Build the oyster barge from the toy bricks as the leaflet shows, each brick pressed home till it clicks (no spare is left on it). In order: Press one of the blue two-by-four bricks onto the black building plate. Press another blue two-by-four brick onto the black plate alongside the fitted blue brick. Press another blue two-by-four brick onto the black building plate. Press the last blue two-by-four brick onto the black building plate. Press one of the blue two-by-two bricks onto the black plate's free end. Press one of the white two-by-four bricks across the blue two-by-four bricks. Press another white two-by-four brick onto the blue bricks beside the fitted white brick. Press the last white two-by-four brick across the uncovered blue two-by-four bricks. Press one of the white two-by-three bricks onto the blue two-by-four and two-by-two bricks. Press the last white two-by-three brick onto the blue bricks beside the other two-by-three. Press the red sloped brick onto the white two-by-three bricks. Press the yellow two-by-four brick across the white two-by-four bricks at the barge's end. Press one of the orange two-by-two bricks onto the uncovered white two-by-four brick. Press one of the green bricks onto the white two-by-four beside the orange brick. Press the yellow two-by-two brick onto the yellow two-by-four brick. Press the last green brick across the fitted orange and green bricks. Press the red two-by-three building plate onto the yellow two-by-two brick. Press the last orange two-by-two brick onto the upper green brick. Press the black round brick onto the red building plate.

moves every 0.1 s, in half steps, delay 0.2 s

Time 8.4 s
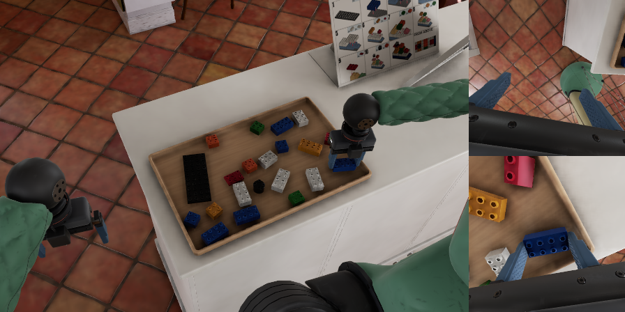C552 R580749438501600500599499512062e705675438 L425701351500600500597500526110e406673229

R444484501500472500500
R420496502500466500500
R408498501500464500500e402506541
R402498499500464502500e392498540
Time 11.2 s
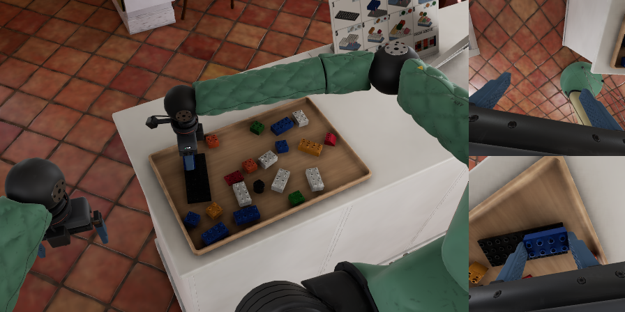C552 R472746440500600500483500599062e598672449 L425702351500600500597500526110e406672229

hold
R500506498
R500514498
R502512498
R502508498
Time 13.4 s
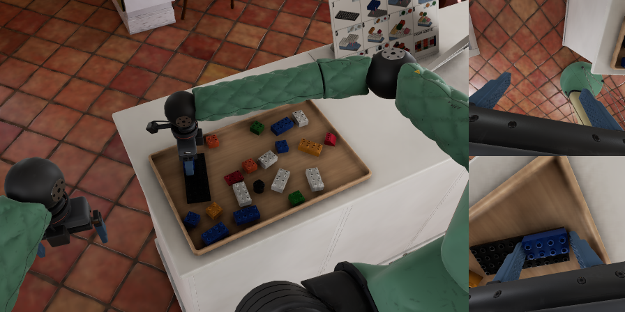C552 R472752440500600500484500599068e597674448 L425702351500600500597500526110e405672229

R502470498
R504464494500504500500
R507462484500508500500
R514476465500520500500e496492500
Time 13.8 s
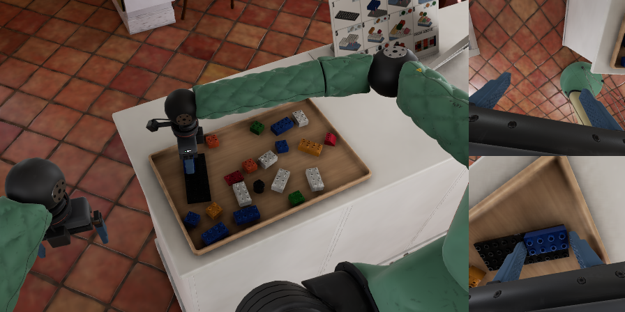C552 R472748439500600500484500599068e597673448 L425701351500600500597500526110e406673229

R521490447500530500507
R528498433500534500500
R530498426500536500500
R530498422500536500500
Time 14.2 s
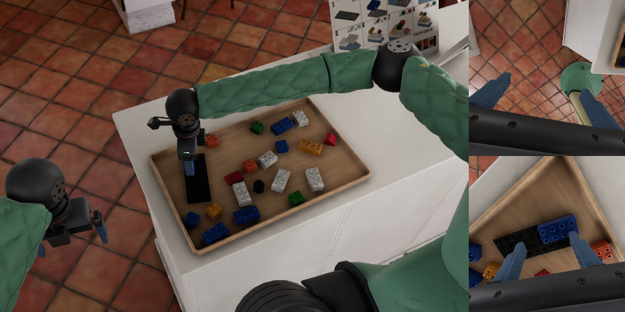C552 R474744433500600500498500600068e599670449 L425701351500600500597500526110e406672229

R528498421500536500500e496516496
R530498422498538500500e494514496
R530498422498538500500
R530498422500536500500
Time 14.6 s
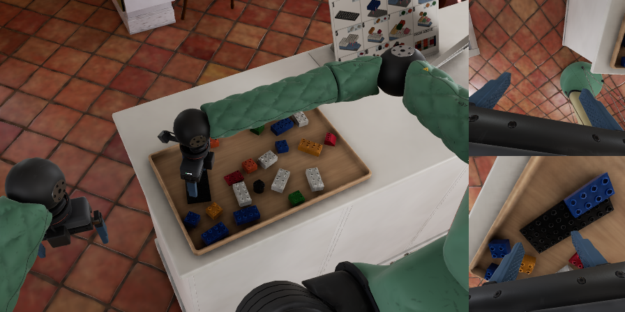C552 R480744416500600501525499597075e602674449 L425701351500600500597500526110e406672229

R530498422500536500500
R530498424498538500500
R528498427498538500500
R523498439500536498500e485520489
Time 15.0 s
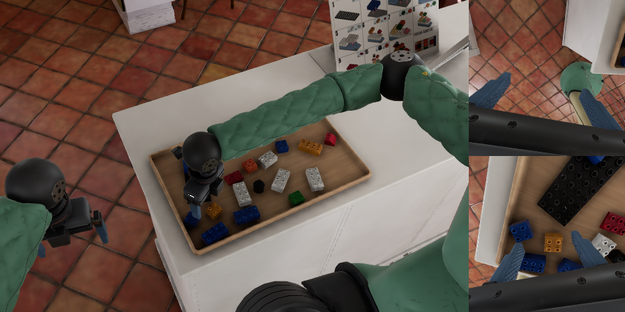C552 R486744402500600501548499588075e603678449 L425701351500600500597500526110e405672229

R519498453500534498500e486516491
R512498467500528500500
R509498480500520500500
R507496490
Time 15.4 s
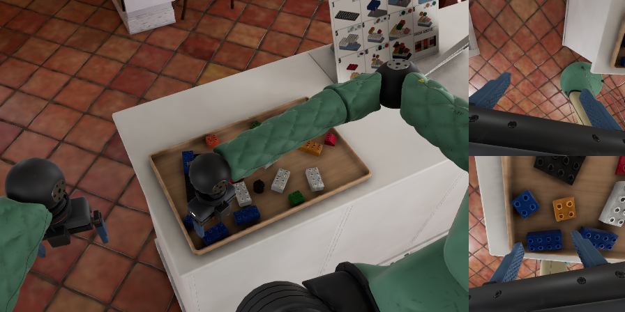C552 R491744388500600501570499571075e602682447 L425701351500600500597500526110e405672229

hold
R502498498
hold
R502500498
R502512498
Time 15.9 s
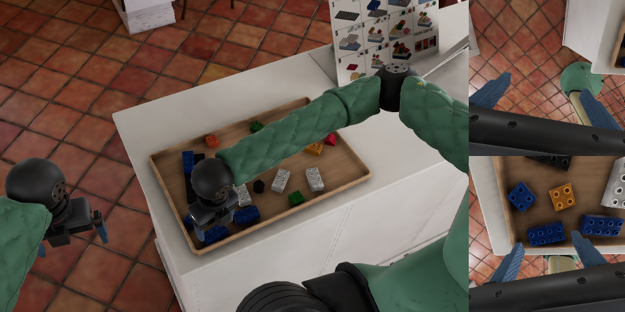C552 R492744384500600501578499562075e601684447 L425701351500600500597500526110e405672229

R500526500500502500500
R500530500
R502526500
R502518498
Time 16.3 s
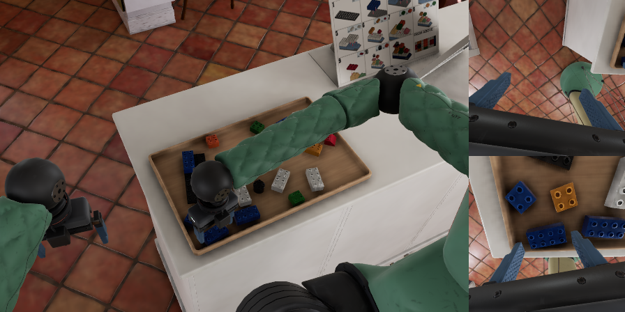C552 R492747384501600500579499562075e601686446 L425701351500600500597500526110e405672229

R502510498
R502504498
hold
R502496498500500502477
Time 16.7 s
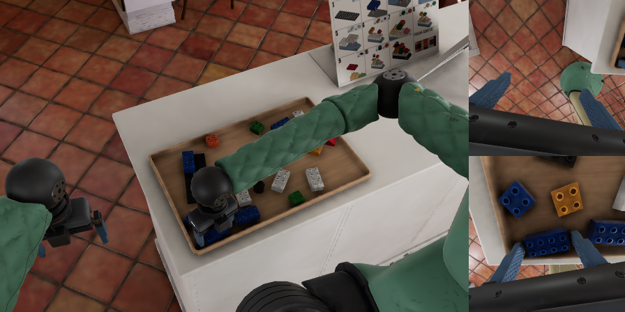C552 R492752384501600501579499562075e602688445 L425701351500600500597500526110e405672229

hold
R504498498500500500500
hold
hold
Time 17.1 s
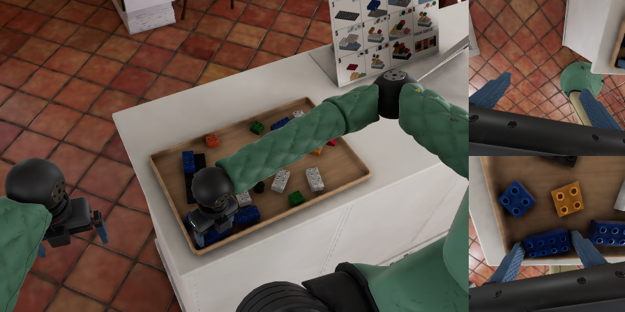C552 R492752384500600500579500562074e602689445 L425701351500600500597500526110e405672229

hold
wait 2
R502484500
R502466500
R500450502500498500500e490472505
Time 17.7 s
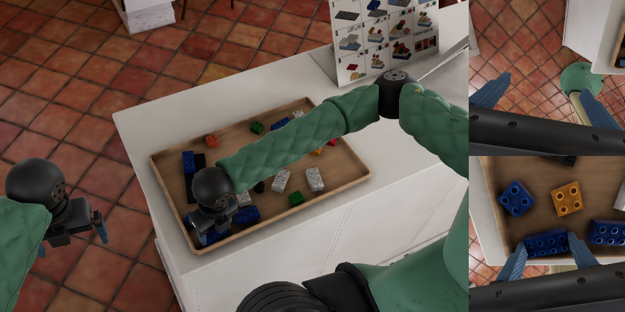C552 R492752384500600500579500562062e602689445 L425701351500600500597500526110e405672229

R500444508500492500500e491462510
R496458528500482500500
R493482550500472500500
R488492571500466500500
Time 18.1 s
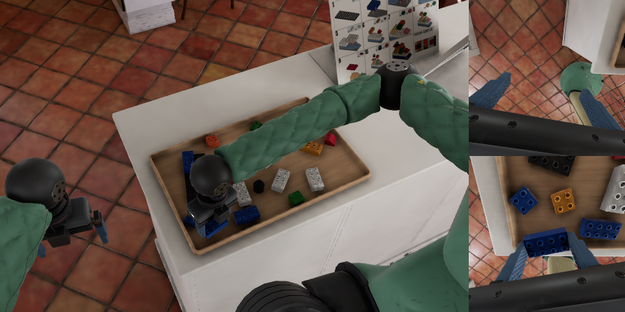C552 R491742386500600500576500565062e602683447 L425701351500600500597500526110e405672229

R485496583500464500500
R485498585500464502500
R485498587502462502500e504478506
R485496585502462500500e500474506
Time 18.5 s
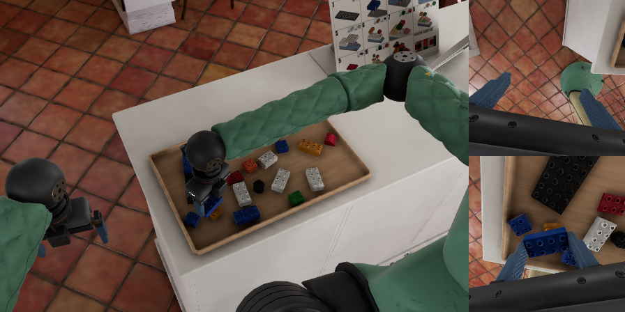C552 R488741402501600500557500582062e604678449 L425701351500600500597500526110e405672229

R485496585500464500500e494484502
R485498585500462500500e496486502
R486496581502462502500
R488496569502464502500
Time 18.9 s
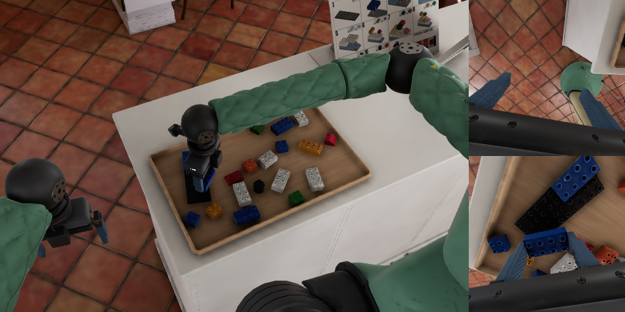C552 R485741419501600500535500594062e606673451 L425701351500600500597500526110e406672229

R491498560500464500500
R493498546500462500500
R496496536502464502500
R497496524502470502500
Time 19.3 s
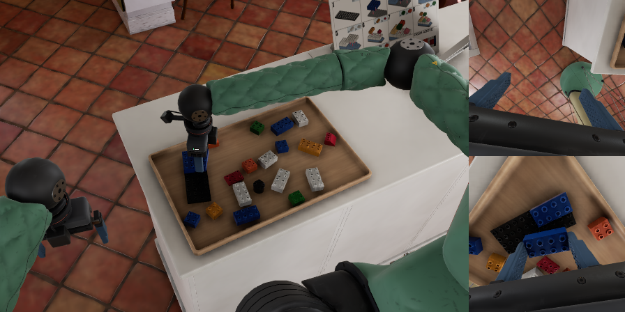C552 R481741436500600499504501600062e606670451 L425701351500600500597500526110e406672229

R499496514502480500500
R502500504500490500500
R502502500500496500500e484502495
Re482502495
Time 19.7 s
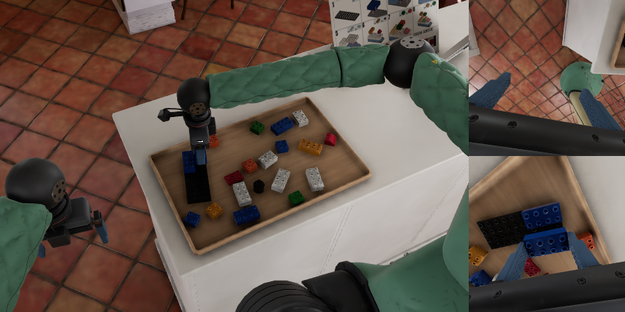C552 R480741441500600500484500599062e606669452 L425701351500600500597500526110e406672229

R502498498
hold
hold
R502508498
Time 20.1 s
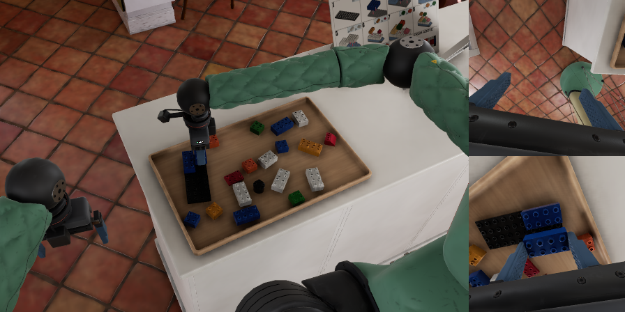C552 R480742441500600500484500599062e606669451 L425702351500600500597500526110e406672229

R502522498
R500530498
R498528498
R500520496
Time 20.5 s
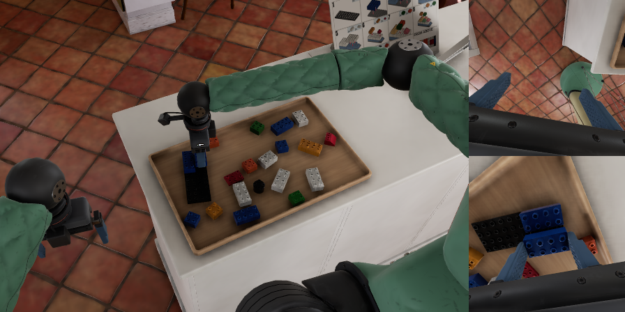C552 R480746441500600500484500599062e605670451 L425701351500600500597500526110e406672229

R502510496
R502508498
R502512498e484506495
R502520498
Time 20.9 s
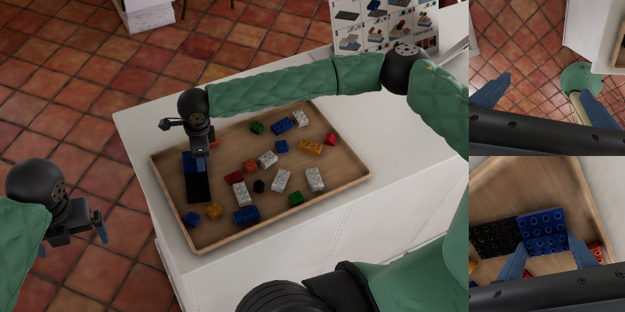C552 R480750441500600500484500599062e605673450 L425701351500600500597500526110e406672229

R502528498
R502534498
R504534498
R504530498
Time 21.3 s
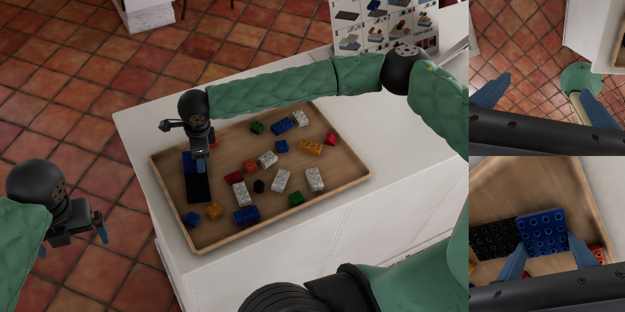C552 R479751441500600500484500599063e604673450 L425701351500600500597500526110e405672229

hold
hold
R504514498
R504500498500500500510
